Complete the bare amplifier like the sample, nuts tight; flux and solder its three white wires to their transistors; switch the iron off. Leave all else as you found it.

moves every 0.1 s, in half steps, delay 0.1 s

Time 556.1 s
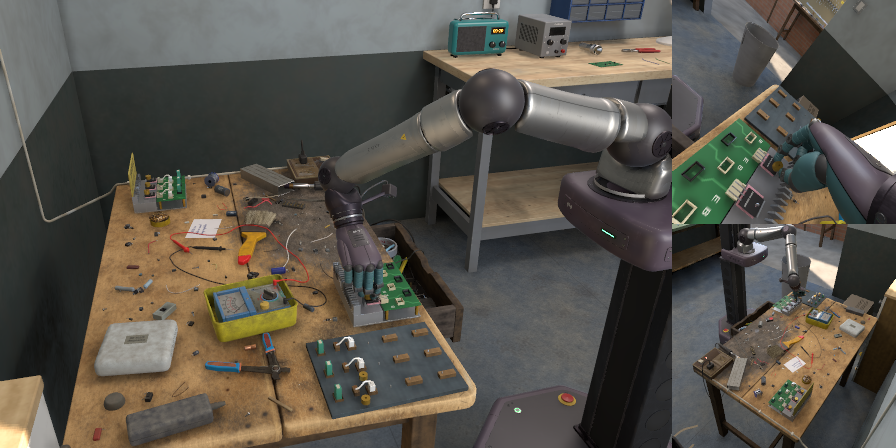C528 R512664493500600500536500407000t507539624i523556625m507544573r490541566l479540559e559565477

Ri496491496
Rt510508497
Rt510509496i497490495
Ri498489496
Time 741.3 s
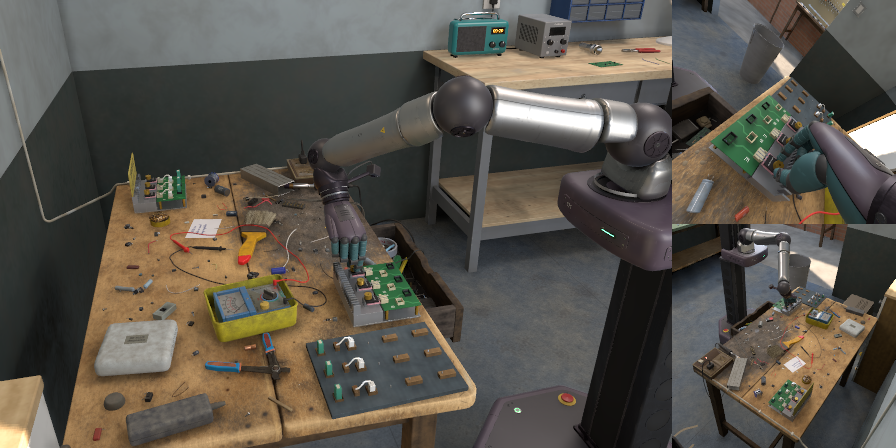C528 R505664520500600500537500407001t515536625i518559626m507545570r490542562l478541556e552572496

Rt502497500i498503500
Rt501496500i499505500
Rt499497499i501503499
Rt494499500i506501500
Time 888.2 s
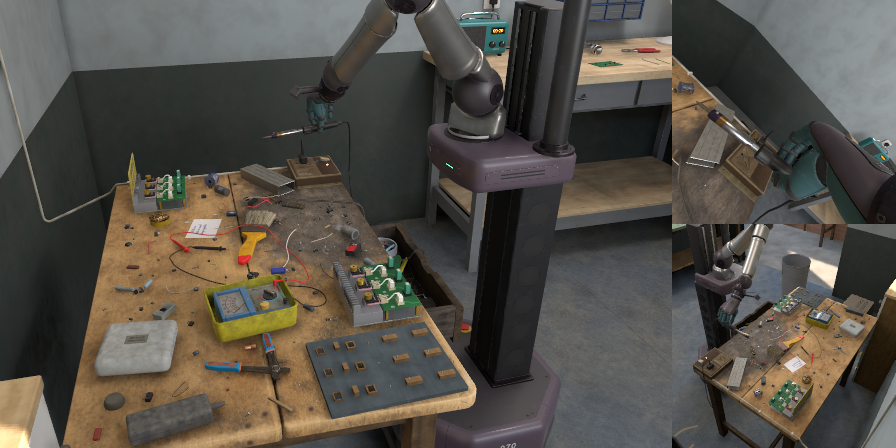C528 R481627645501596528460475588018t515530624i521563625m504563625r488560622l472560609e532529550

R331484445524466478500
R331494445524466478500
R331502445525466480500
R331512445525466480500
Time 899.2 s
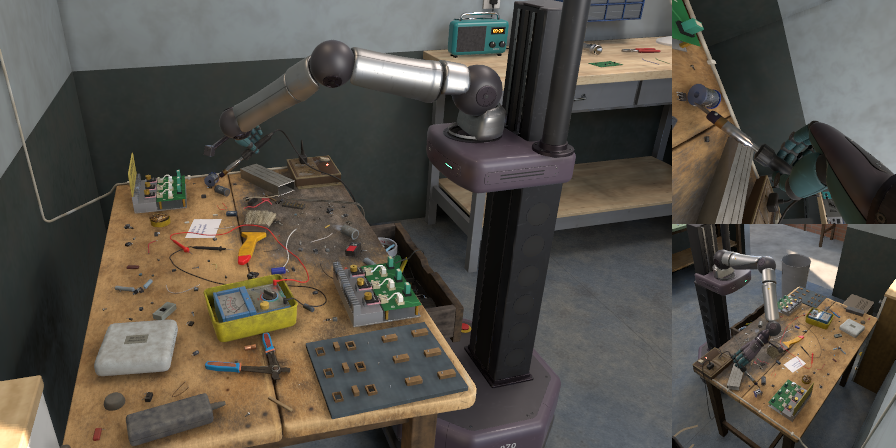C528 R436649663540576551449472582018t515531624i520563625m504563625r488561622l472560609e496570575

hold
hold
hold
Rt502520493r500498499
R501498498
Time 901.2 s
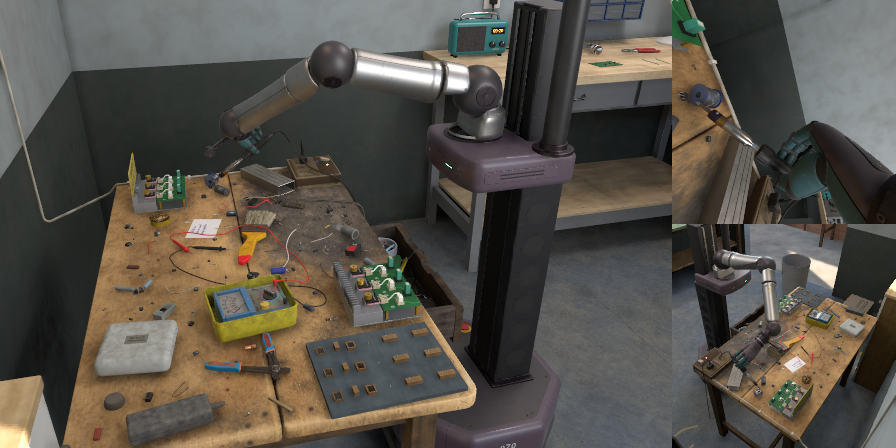C528 R436650663540576551449472582017t516531624i521564625m505563625r488561621l472560609e496571575

hold
R502494501
R503488500
R503470500
R503452497
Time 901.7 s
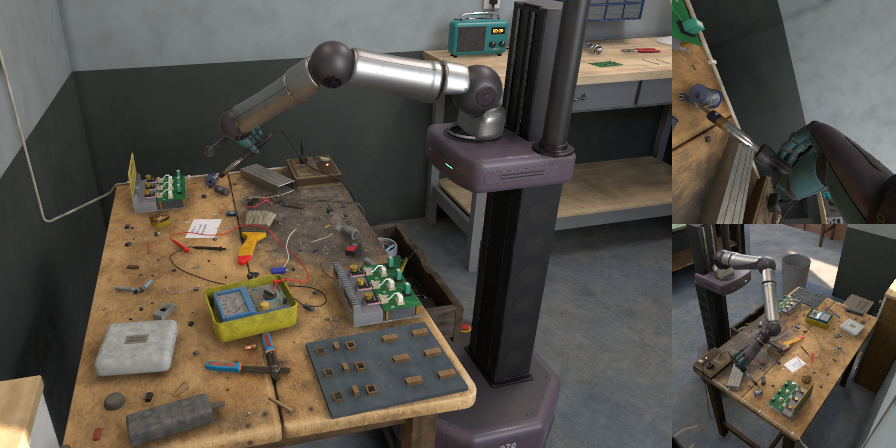C528 R436649663540576551449472582017t515531624i521564625m505563625r488562622l472560609e496570575

R508428491500498500500e518442494
R515412479e527428484
R531404458498492499500
R547406432500488497500
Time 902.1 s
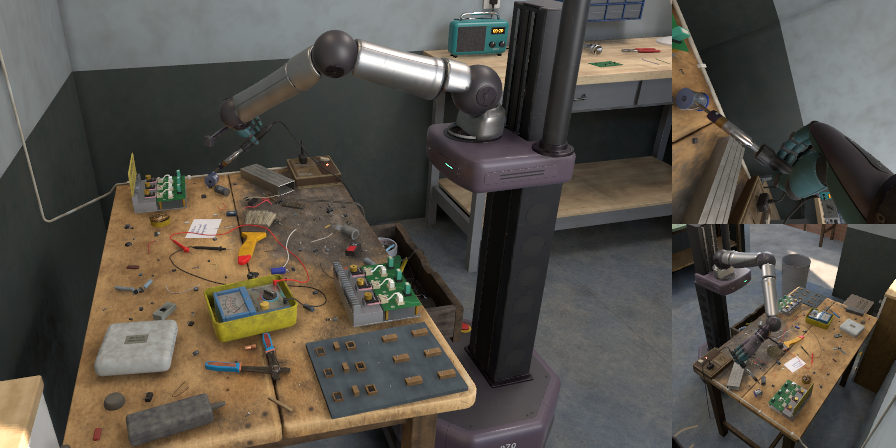C528 R436641662540576551449472581017t515531624i521564625m505563625r488562622l472560609e498563574

R567422402500482497500
R584440380500480497500
R596454363500476497500
R603464354498474496500
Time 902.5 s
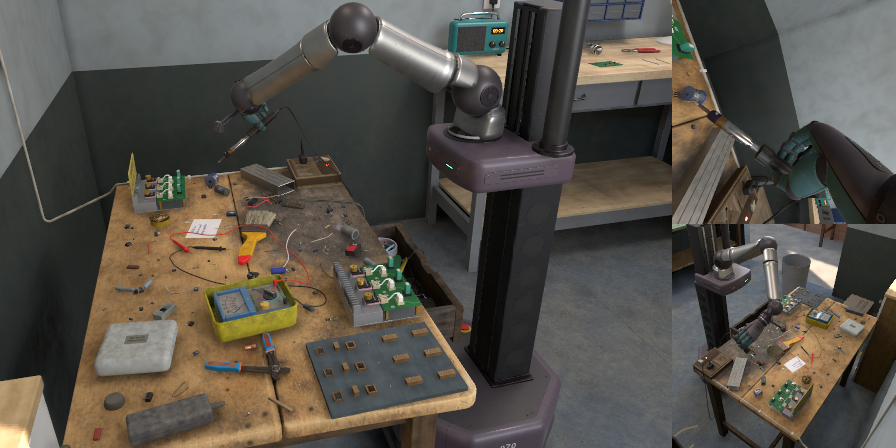C528 R446627647536576555441473576017t515531624i521564625m505563625r488562622l472560609e513545558

R607468350500474494500
R610474347500474494500
R608478345500472494500e643432430
R610480344501472496500e648436447
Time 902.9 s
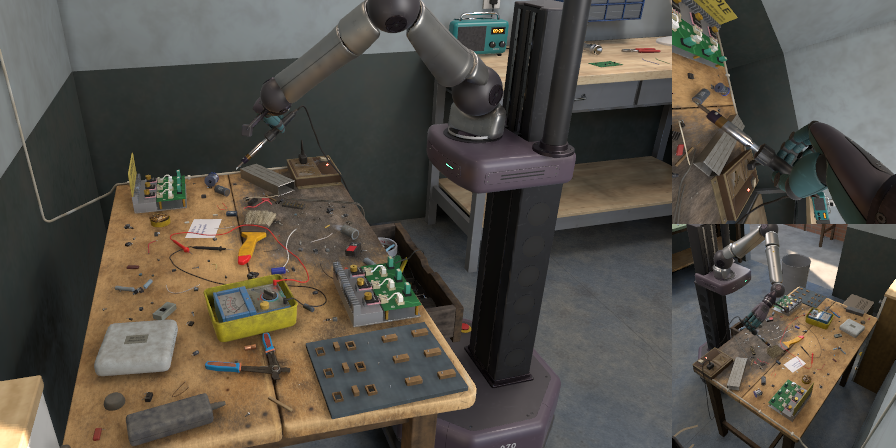C528 R462622624529575559430474567017t515531624i521564625m505563625r488562622l472560609e534533543

R610484344501472496500
R611488345501472496500
R611494345500472494500
R610498344500472494500
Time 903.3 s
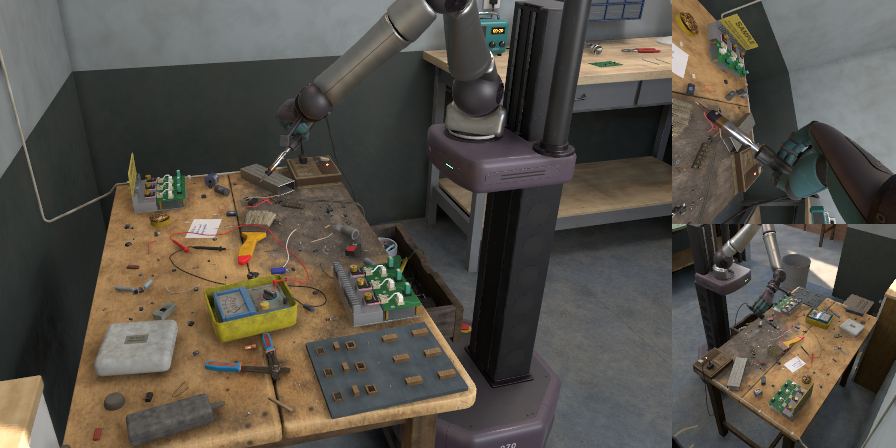C528 R476620603522574563421475556017t515531624i521564625m505563625r488562622l472560609e551527538

R608504342501472496500
R607508341501472496500
R603512339501472496500
R601516339501474496500
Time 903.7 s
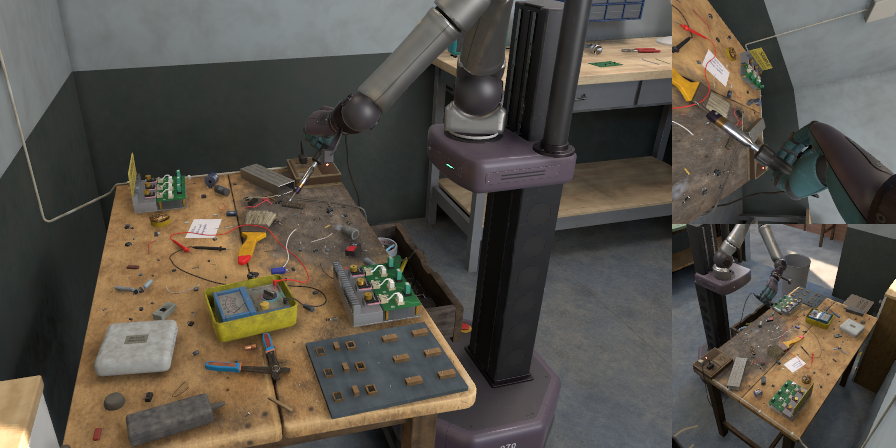C528 R492620578513574566413477543017t515531624i521564625m505563625r488562622l472560609e571521538

R598520336501474496500
R596524338501474496500
R601526342502474494500
R603528349501474496500
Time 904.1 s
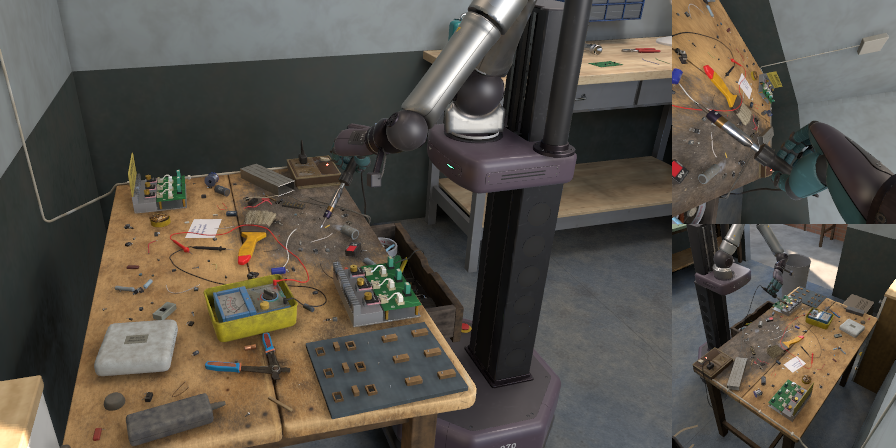C528 R507623553505573568407478530017t515531624i521564625m505563625r488562622l472560609e583522537

R604532363501474496500
R601536378501476496500
R587540401503480497500
R571544423501486498500
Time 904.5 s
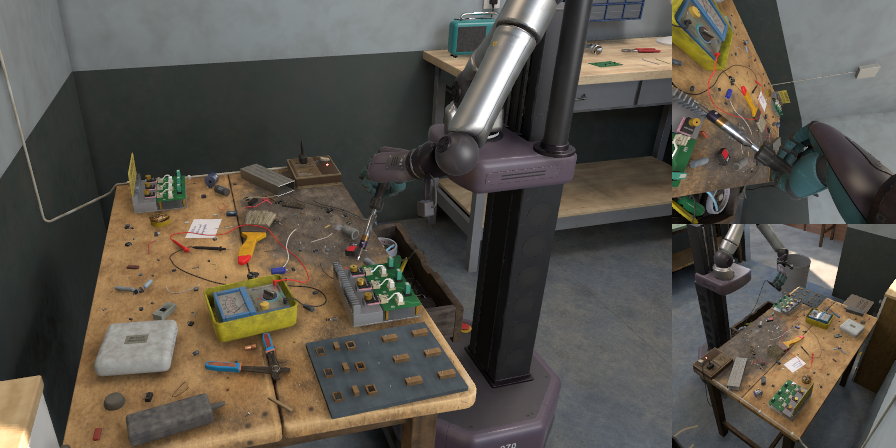C528 R523628531496572569403480516017t515531624i521564625m505563625r488562622l472560609e592526533

R547544451501490498500
R528542474
R513532488
R505524497
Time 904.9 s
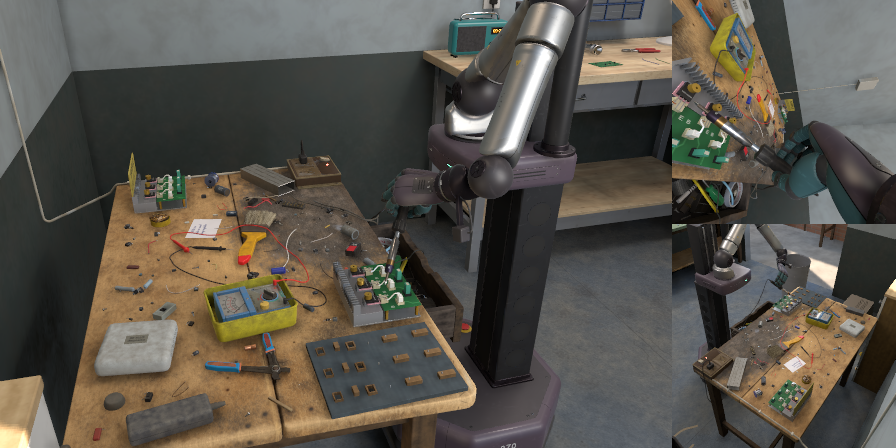C528 R532635521492571570402480509017t515531624i521564625m505563625r488562622l472560609e596531529

hold
hold
hold
hold
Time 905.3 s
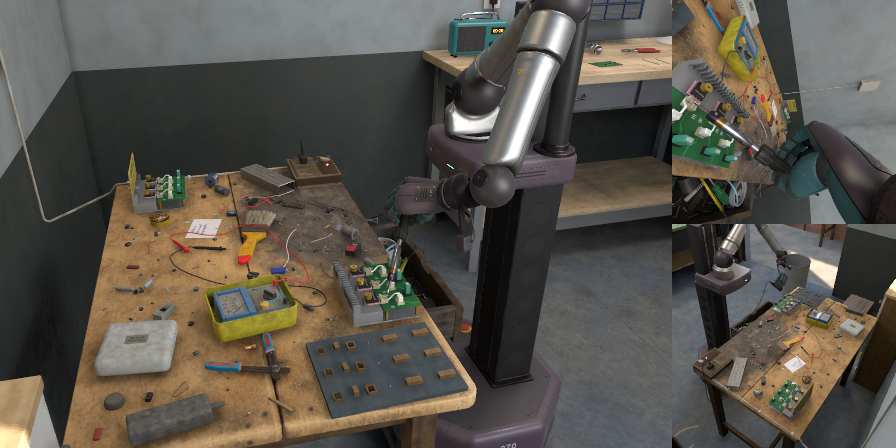C528 R532638520492571570402481509017t515531624i521564625m505563625r488562622l472560609e597533527

hold
hold
R497500503
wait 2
R500498503
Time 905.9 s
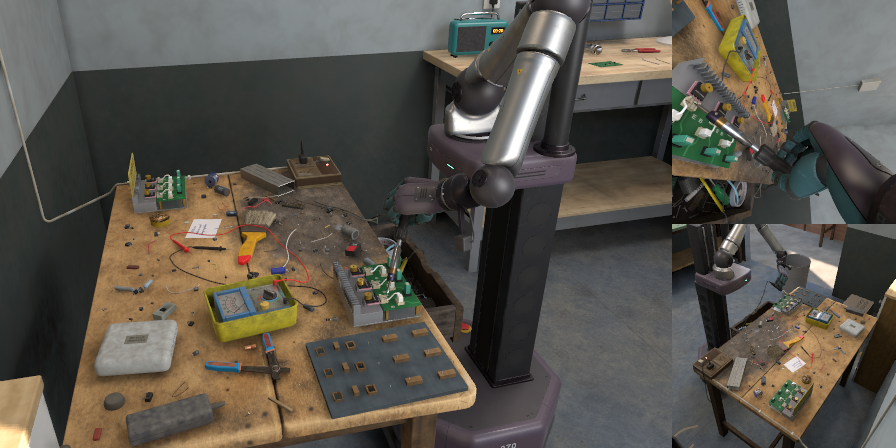C528 R532638520492572569402481509017t515531624i521564625m505563625r488562622l472560609e596533527

hold
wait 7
R500502503
R502506504
R502512504
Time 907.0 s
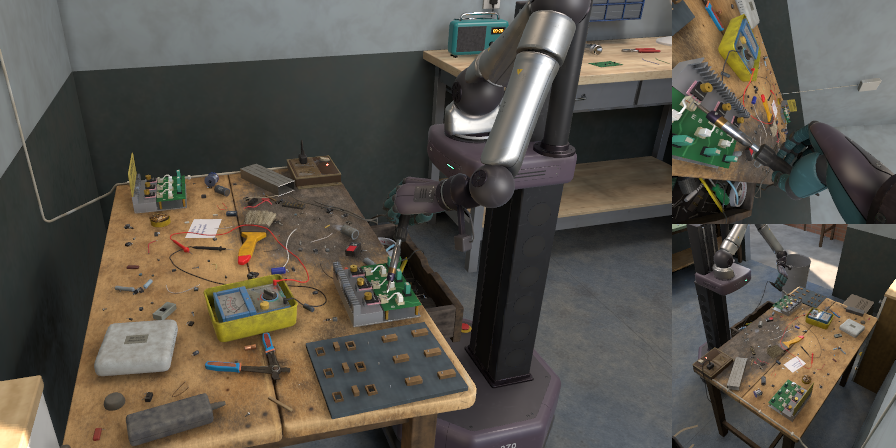C528 R532638521492572569402481509017t515531624i521564625m505563625r488562622l472560609e596534527

R503516505
R502518504
R502516504
R500512503
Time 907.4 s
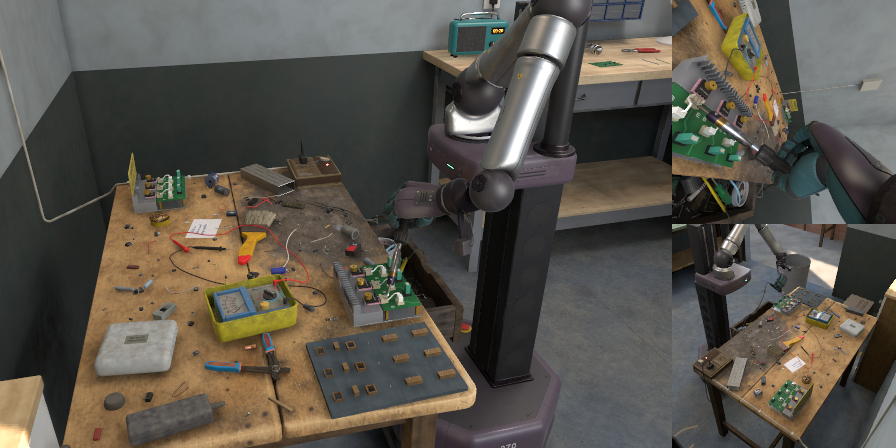C528 R532641521492572569402481509017t515531624i521564625m505563625r488562622l472560609e597535525

hold
hold
hold
hold
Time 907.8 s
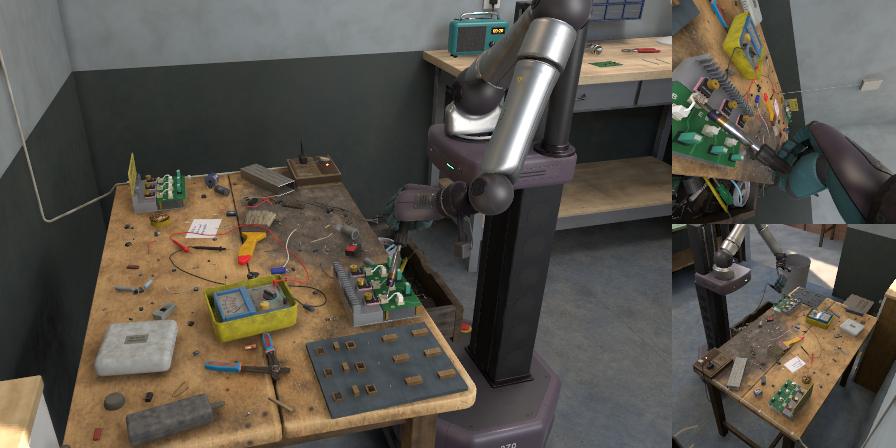C528 R532642521492572569402481509017t515531624i520564625m504563625r488562622l472560609e597536525

hold
R500500500
R497500500
hold
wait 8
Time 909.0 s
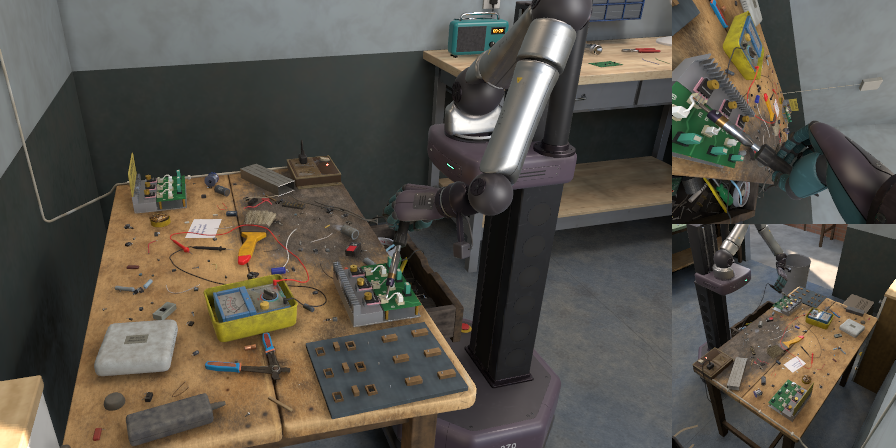C528 R532642521492571569402481509017t515531624i520564625m504563625r488562622l472560609e597536525

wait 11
R500496500
R500490500
R497476503
R491460508
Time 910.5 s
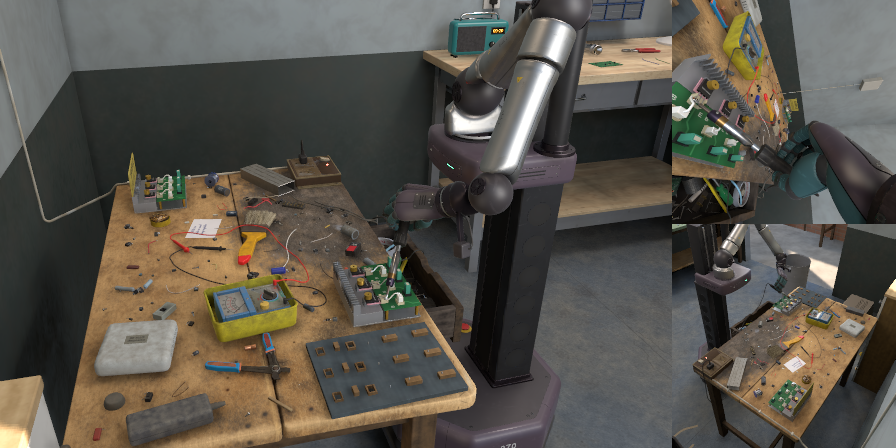C528 R532642521492572569402481509017t515531624i520564625m504563625r488562622l472560609e597536525

R475444523499502502500
R453436539499504502500
R427436561497506503500
R401442579499508504500t500519493i500490497m500493497
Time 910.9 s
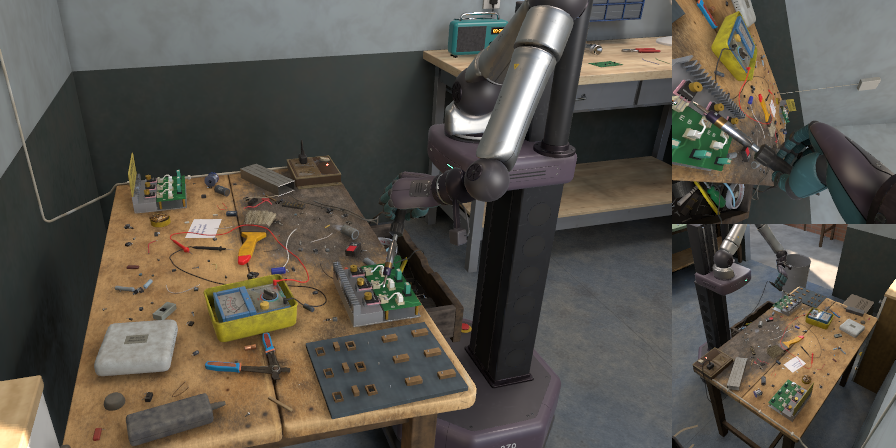C528 R529635523492572569402480510017t515531624i521564625m505563625r488562622l472560609e595531529

R381450596499508504500
R368458606499510504500
R360464612499510504500
R356468616498510506500
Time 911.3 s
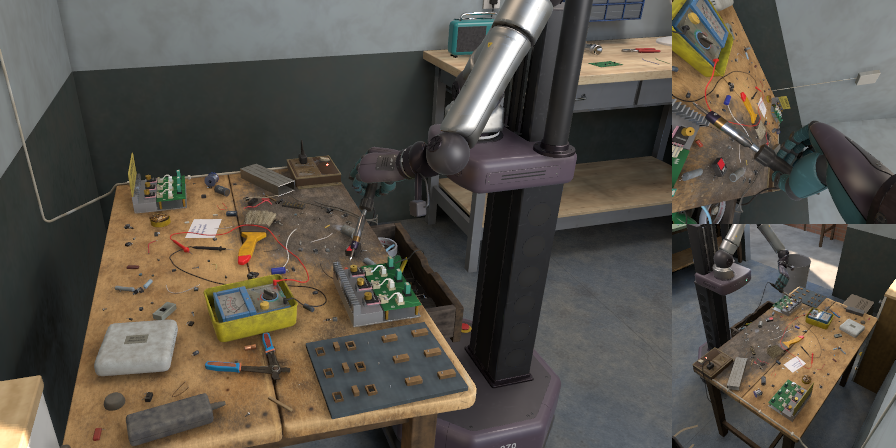C528 R510626538494572569403479515017t515531624i521563625m504563625r488562622l472560609e586525534

R353472619499510507500
R352476621499510507500
R349480621499510507500
R349486621499510507500e394524489
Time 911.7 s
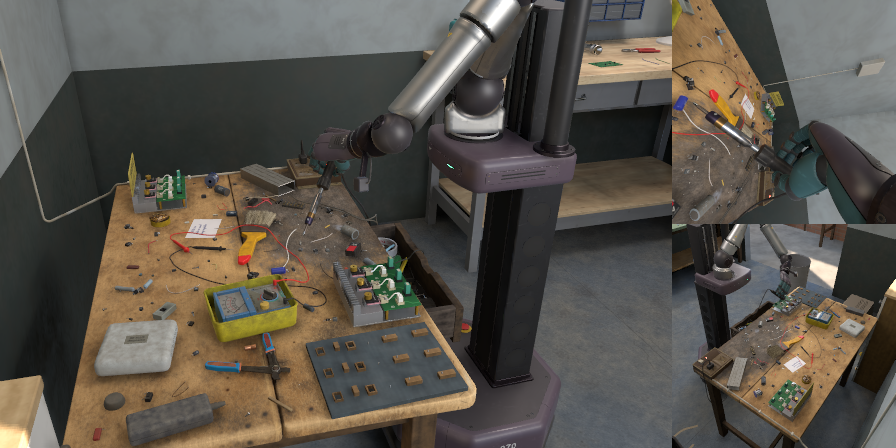C528 R487622556497573569405476520017t515531624i521563625m504563625r488562622l472560609e574525533

R349490621499510507500
R349496621499510507500
R347502621499510507500
R347506621499510507500
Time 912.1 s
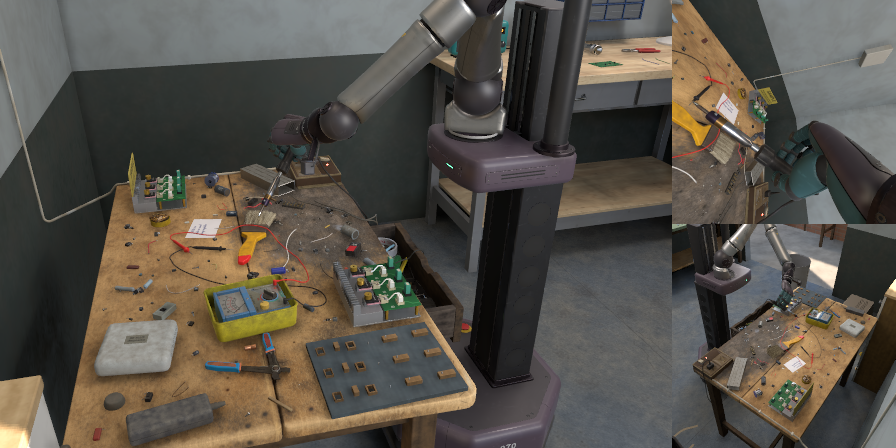C528 R467621572498573569407474525017t515531624i521563625m504563625r488562622l472560609e560529532

R348512620499510507500
R348518620499510507500
R351522620499510507500
R352528618499510507500
